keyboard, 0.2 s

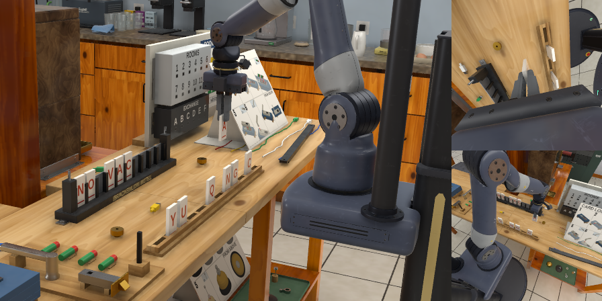R 13 422 1791, 1 100 0, 93 -1 -38, 7. Base. Camera 1389, 1 28 96, 100 -5 0

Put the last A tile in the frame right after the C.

> a43 r2 s17 x7
